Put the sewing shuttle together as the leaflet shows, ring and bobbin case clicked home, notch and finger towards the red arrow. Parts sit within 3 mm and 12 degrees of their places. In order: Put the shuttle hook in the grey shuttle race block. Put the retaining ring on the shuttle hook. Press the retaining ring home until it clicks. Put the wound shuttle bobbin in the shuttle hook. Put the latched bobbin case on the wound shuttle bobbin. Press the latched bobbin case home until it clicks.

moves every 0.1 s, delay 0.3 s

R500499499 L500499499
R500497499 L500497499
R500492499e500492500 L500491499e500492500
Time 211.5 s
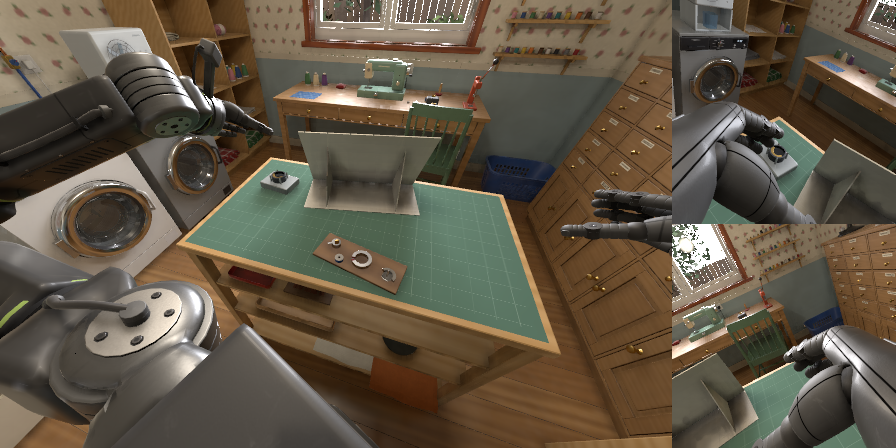C543 R574545302450544575582495557080t513490603i518589604m503590605r489590602l476588586e617564203 L454543366563556554568495427080t513510603i518411604m503411605r489410602l476412586e384542284 E538544

R500484498e500484500 L500483498e500484500
R500475498e500477501 L500474498e500478501
R499469498e500473502 L500470498e501476502
R499471498e500474502 L500471499e501476503
R500473499e500475501 L500473499e500476502
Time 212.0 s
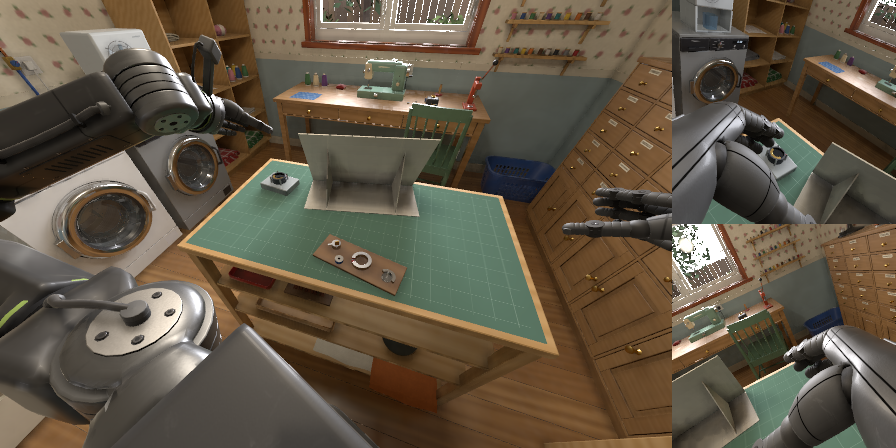C543 R574544302450544575582496557080t513490603i518589604m503590605r489590602l476588586e617564203 L454542366563556554568495427080t513510603i518411604m503411605r489410602l476412586e384542284 E538544

R500473499e500474500 L500472499e500474501
R500472499e500473500 L500472498e500473500
R500473498e500473500 L500473498e500473500
R500475498e500475500 L499475498e500474499
R500476499e500476500 L499476499e500475500
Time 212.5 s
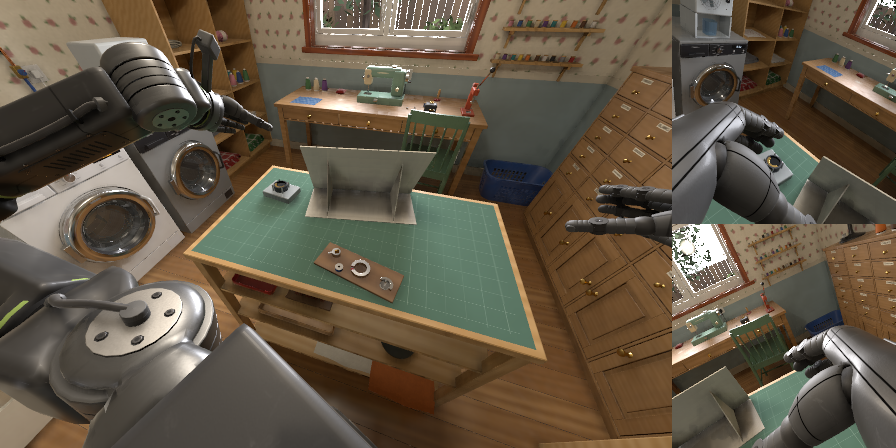C543 R574543302450544575582495557080t513490603i518589604m503590605r489590602l476588586e617564204 L454541366563556554568494427080t513510603i518411604m503411605r489410602l476412586e384543285 E538544

R500475499e500475500 L500475499e500474500
R500477499e500476499 L500477499e500474499
R500483498e500481497 L500483498e499478498
R500491498
hold
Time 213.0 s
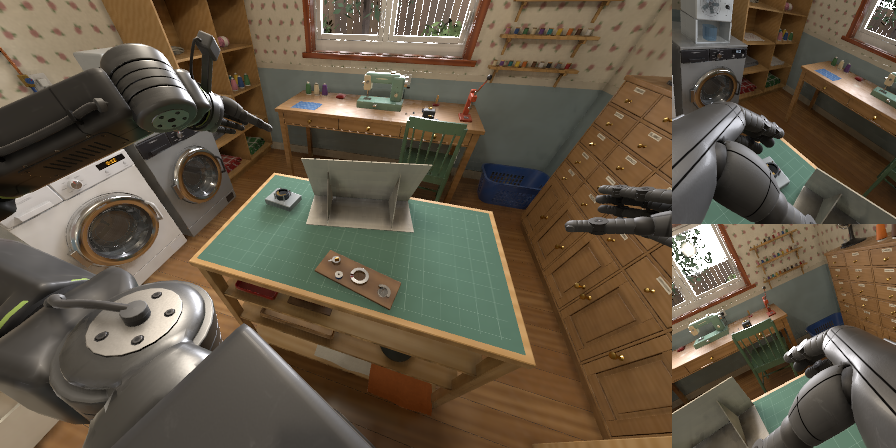C543 R574543302450544575582495557080t513490603i518589604m503590605r489590602l476588586e617564204 L454541366563556554568494427080t513510603i518411604m503411605r489410602l476412586e384542285 E538544

hold
hold
hold
B501504505
B504510515
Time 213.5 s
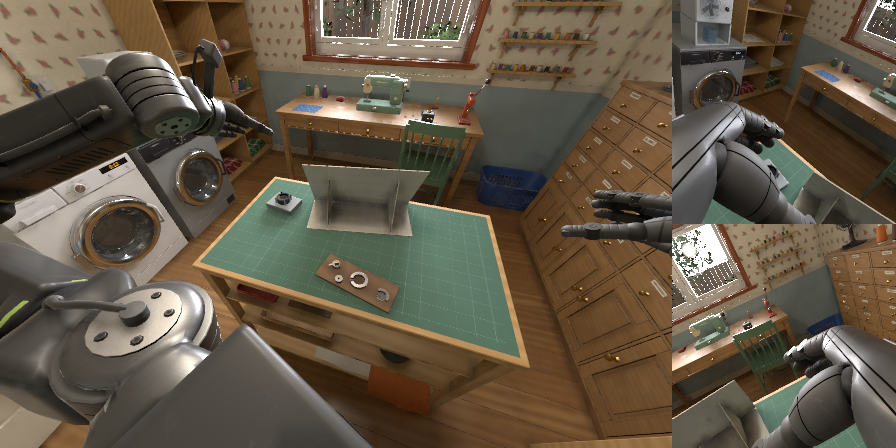C543 R574545302450544575582496557080t513490603i518589604m503590605r489590602l476588586e617564203 L454543366563556554568494427080t513510603i518411604m503411605r489410602l476412586e384542284 E538544

B506517526
B508525536
B511532546
B513538555
B513543563
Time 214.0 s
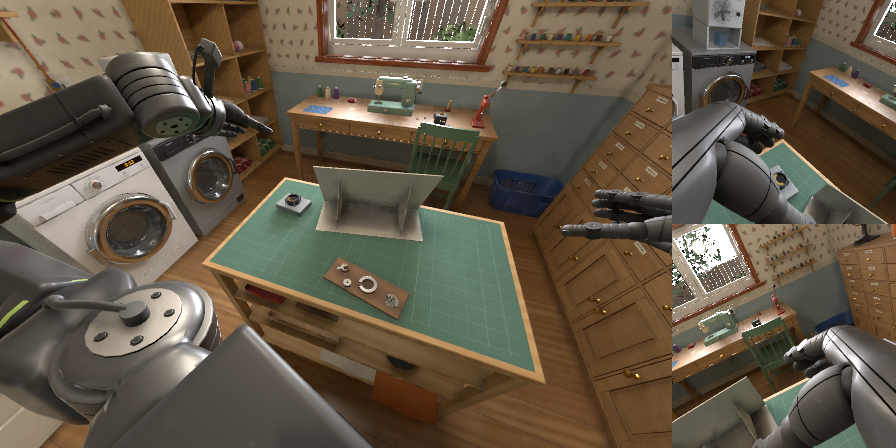C543 R574545302450544575582496557080t513490603i518589604m503590605r489590602l476588586e617564202 L454542366562557554568495427080t513510603i518411604m503411605r489410602l476412586e384542285 E538544

B514547569
B515551574
B516554578
L498500500 B517556581
B517556582
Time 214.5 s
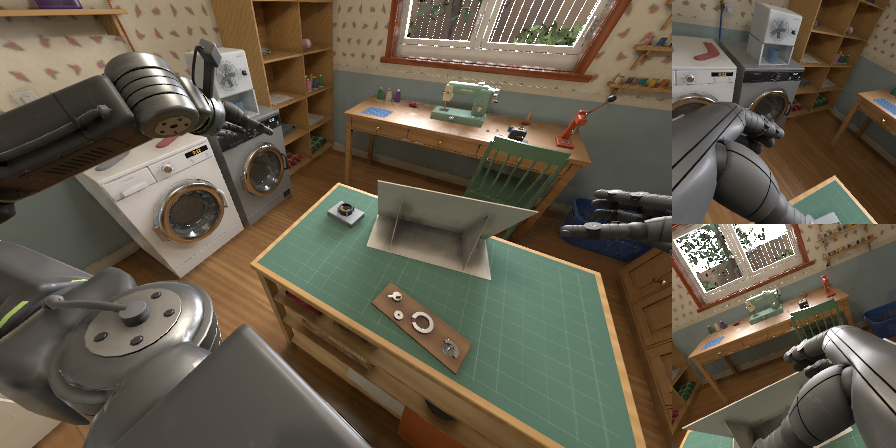C543 R573545302450544575582496557080t513490603i518589604m503590605r489590602l476588586e618564197 L454543365563557554568495427080t513510603i518411604m503411605r489410602l476412586e386542284 E538544

B516555581
B516554578
B516552574
B515548569
B513543563
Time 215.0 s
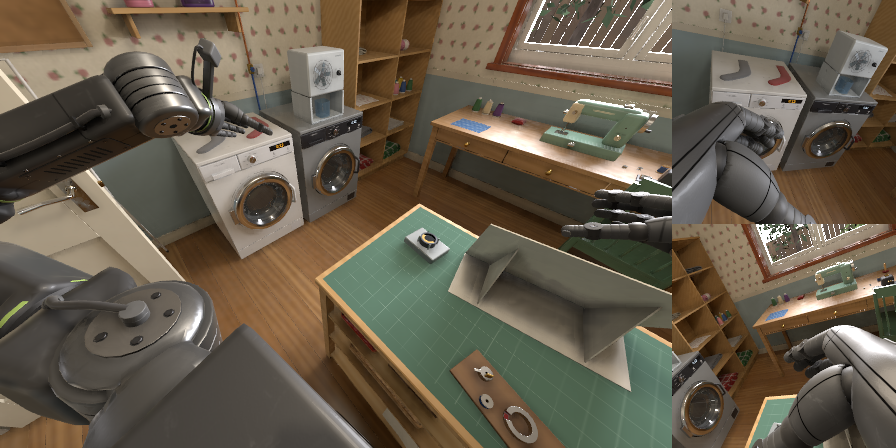C543 R573545301450544575582496557080t513490603i518589604m503590605r489590602l476588586e618563196 L454543365563557554568494427080t513510603i518411604m503411605r489410602l476412586e387541283 E538544

B512538556
R501499496 B510532547
B508525537
B506518527
B504511516
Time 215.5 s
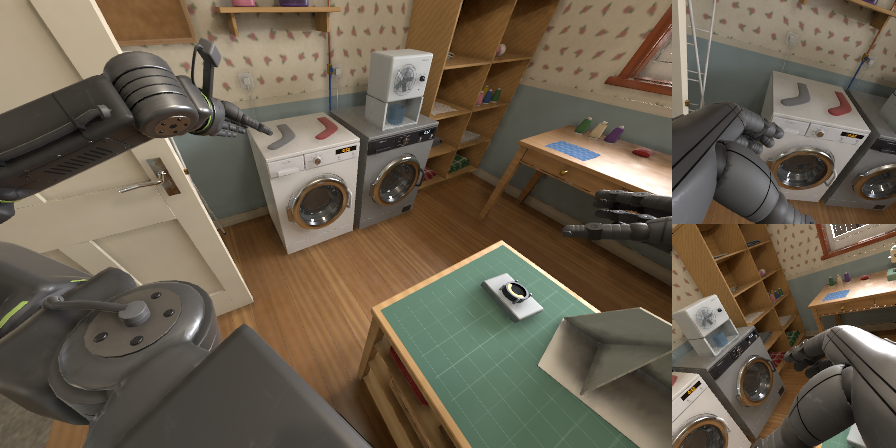C543 R574545301450544575582495557080t513490603i518589604m503590605r489590602l476588586e618563198 L454543365563556554568494427080t513510603i518411604m503411605r489410602l476412586e386542283 E538544

hold
hold
hold
hold
hold
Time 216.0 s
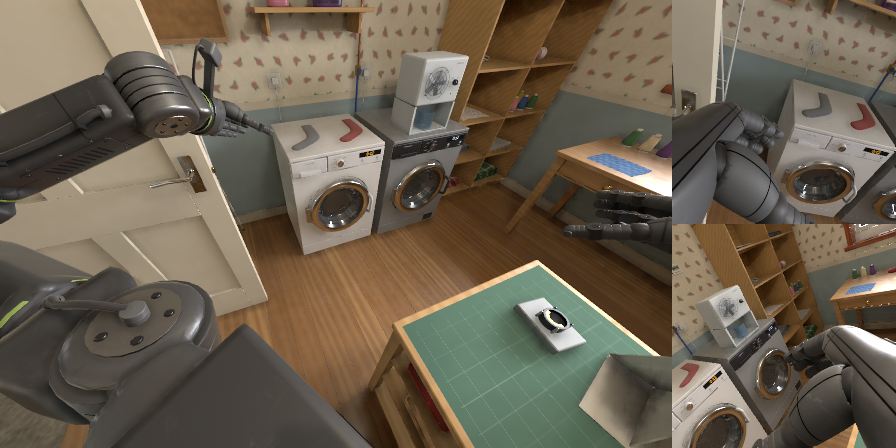C543 R574545301450544575582495557080t513490603i518589604m503590605r489590602l476588586e618563202 L454543365563556554568494427080t513510603i518411604m503411605r489410602l476412586e384542283 E538544

hold
hold
hold
hold
E491501
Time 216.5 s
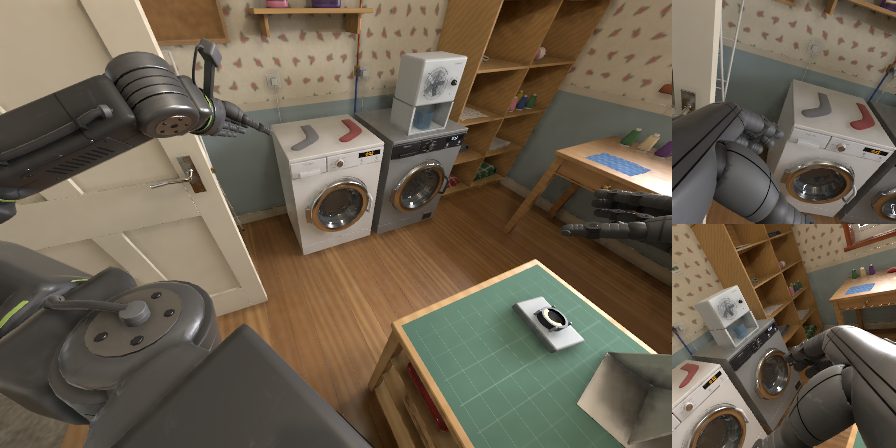C543 R574545302450544575582495557080t513490603i518589604m503590605r489590602l476588586e617564203 L454543366563556554568494427080t513510603i518411604m503411605r489410602l476412586e384542284 E538544

E470502
E441504
E409506
E380508
E358509
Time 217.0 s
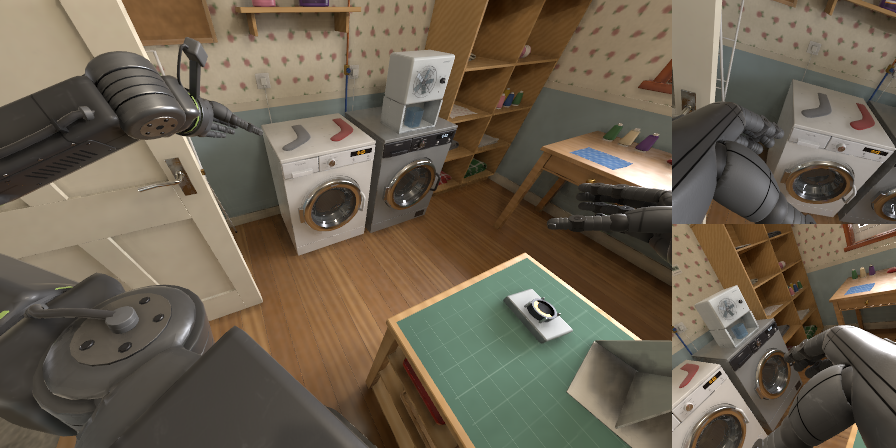C544 R569545307445544571578495562080t513490603i518589604m503590605r489590602l476588586e619563211 L445543363559556558572494431080t513510603i518411604m503411605r489410602l476412586e380541277 E534544

E344510
E339510
E344510
E358509
E381508
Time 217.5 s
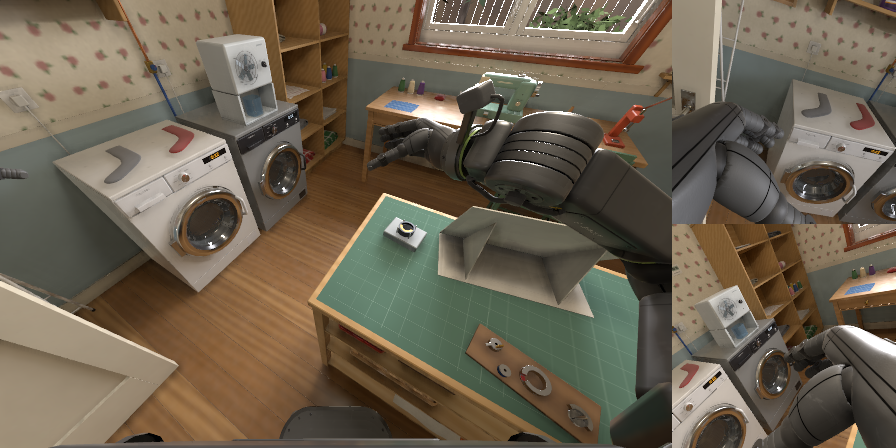C546 R504544335413544521521495598080t513490603i518589604m503590605r489590602l476588586e603563293 L373542302510556582600494492080t513510603i518411604m503411605r489410602l476412586e376541194 E495547

E410506
E444504
hold
hold
hold
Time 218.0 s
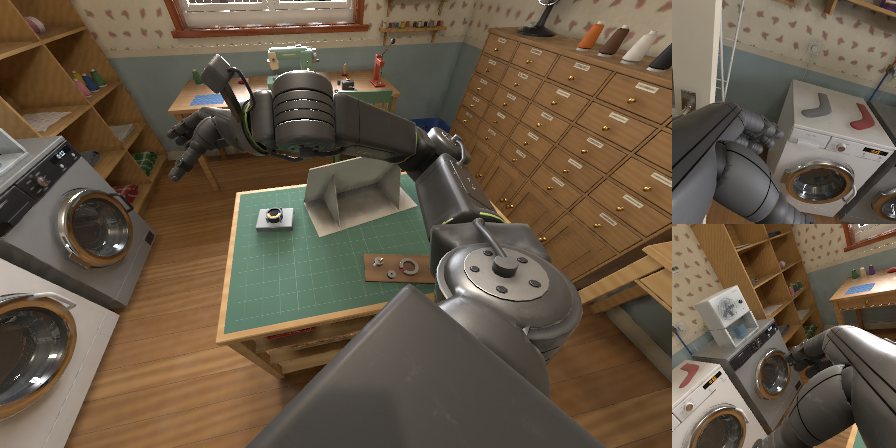C548 R436543318419544462456495590080t513490603i518589604m503590605r489590602l476588586e540562346 L355541210457556570583495556080t513510603i518411604m503411605r489410602l476412586e424540127 E456549

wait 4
Rm500497500
Ri498500500m500480498r500487501l500496502
Ri496500500m501457483r500463494l502476506
Ri495500500m502453463r502447471l505451493
Rm501469463r502458456l506450470
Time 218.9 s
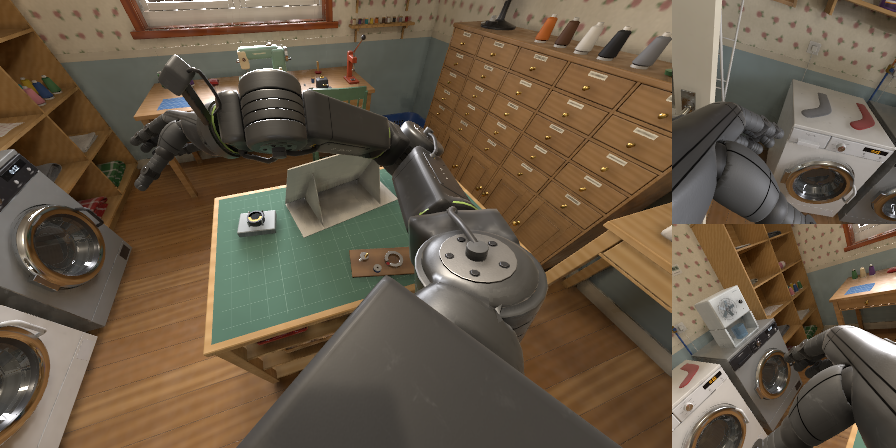C549 R431543314421544457450495587080t513490603i518589604m503589605r489590602l476588586e533562348 L356541201452556567579494561080t513510603i518411604m503411605r489410602l476412586e431540123 E453550

Rm501488476r502482463l504470460
Rr501496482
Rm500499495l500500489
Rr500500498
R501502501498501499500r500500496l500500498
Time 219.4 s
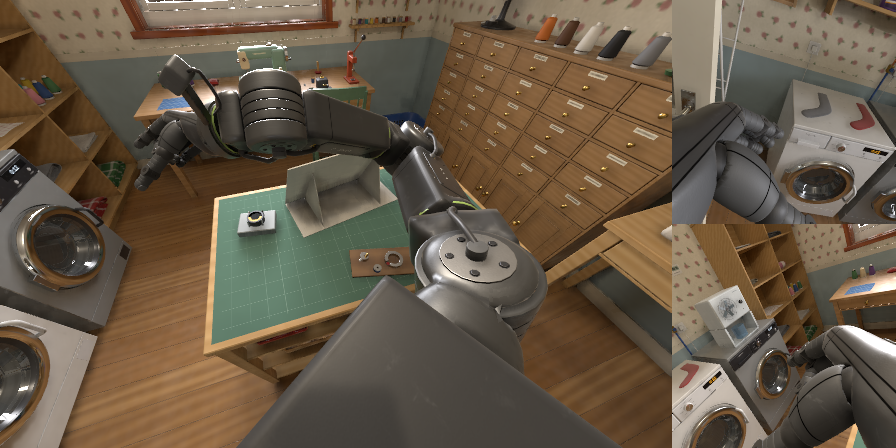C549 R431543314421544457450496587060t513490603i513587604m505538567r491534563l482532563e533562348 L356541201452556567579494561080t513510603i518411604m503411605r489410602l476412586e431540123 E453550

R501511506491503496500r500500498
R502526515480507491500r500500498l500500499e510500499
R506545526467513485500l500500499e520499498
R512564537453521479500e529497497
R523581546439531474500e536496495
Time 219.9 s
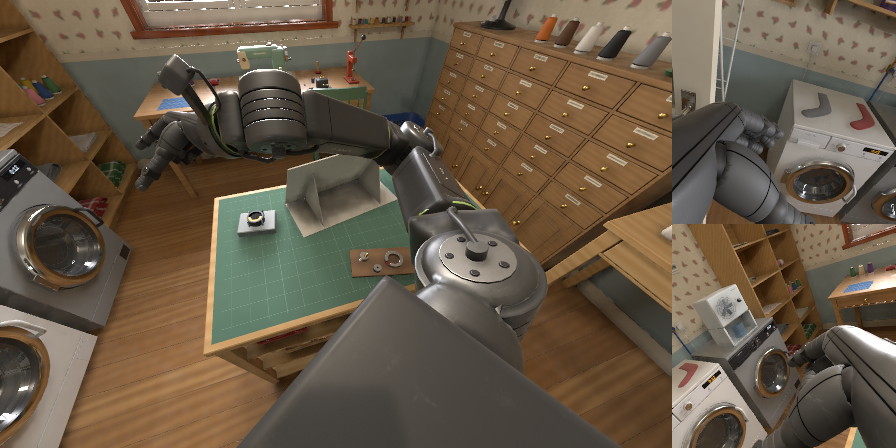C549 R431544314421544457451498587060t513489603i513587604m505537562r492534557l482533551e533562348 L356541201452556567579494561080t513510603i518411604m503411605r489410602l476412586e431540123 E453550

R537595553427544469500e542496493
R556605558418558466500e547493489
R576610559412573463500e551492485
R597610555409588461500e555491480
R616604548408600459500e556488476
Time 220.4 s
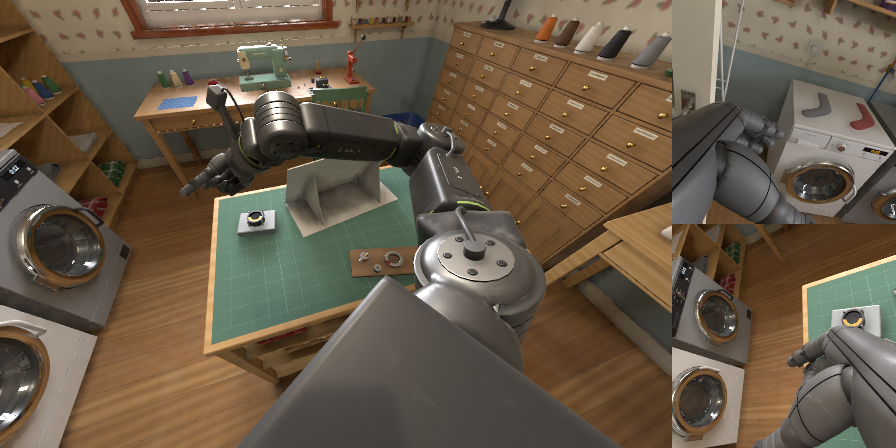C549 R435569329419536454487565575060t513489603i513587604m505537562r492534556l482533550e544561347 L356541201452556567579494561080t513510603i518411604m503411605r489410602l476412586e431540123 E453550

R632592538409610457500
R642577528412616456500
R645560518415619457500e551479464
R643542511419619461500e548478461 Le497503501
R637526507425616466500e543478460
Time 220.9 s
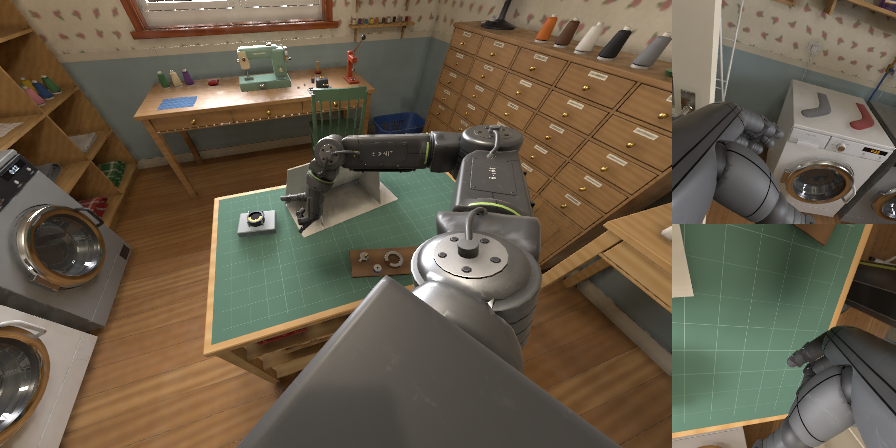C549 R472613352418557508540566436060t513489603i513587604m505537562r492534556l482533550e566557339 L356541201452556567579495561080t513510603i518411604m503411605r489410602l476412586e431540123 E453550

R629512506432610473500e539477457
R619503505441602480500e532477460
R608495505451591486500e527479462
R595491504461578491500
R578489503470563495500
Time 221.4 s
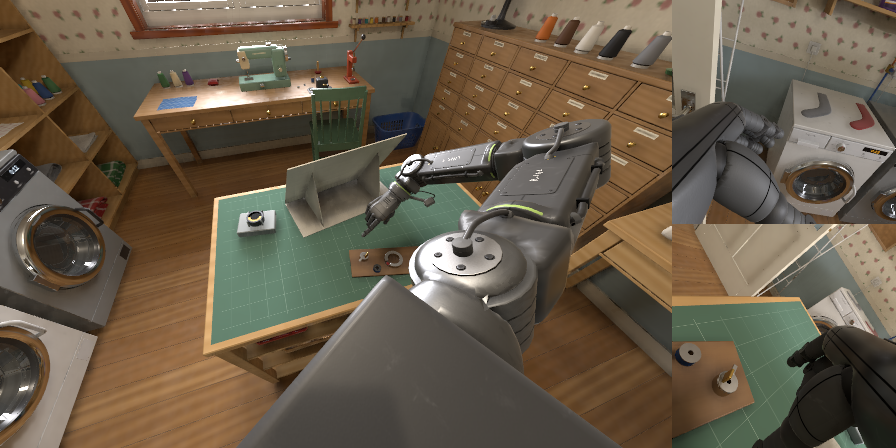C549 R530632358483598495415482450060t513489603i513587604m505537562r492534556l482533550e585548324 L356540201452556567579495561080t513510603i518411604m503411605r489410602l476412586e430540123 E453550

R559490502480547498500
R538492501488530499500
hold
hold
R502499500499502500500
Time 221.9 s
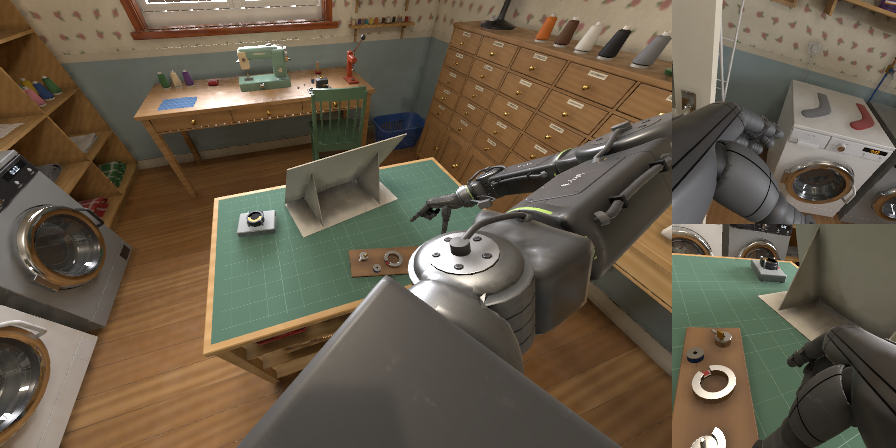C549 R566629359471588463418497557060t513489603i513587604m505537562r492534556l482533550e593541312 L356541201452556567579495561080t513510603i518411604m503411605r489410602l476412586e430540123 E453550

R500500500
R499500500500500500500
R499500499i500499500
R497502495503505497500t500506501i500494501
R495506487507513493500t500511501i500489501
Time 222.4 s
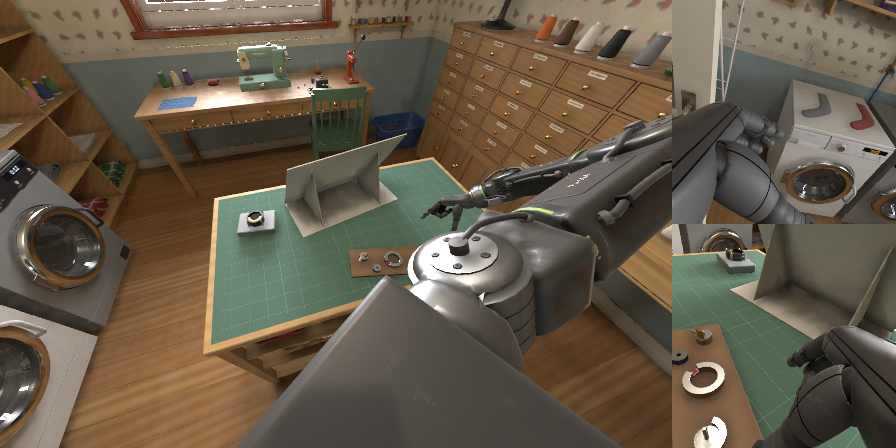C549 R571628359466586463427500568060t513489603i513587604m505537562r492534556l482533550e594540310 L356541201452556567579495561080t513510603i518411604m503411605r489410602l476412586e430540123 E453550

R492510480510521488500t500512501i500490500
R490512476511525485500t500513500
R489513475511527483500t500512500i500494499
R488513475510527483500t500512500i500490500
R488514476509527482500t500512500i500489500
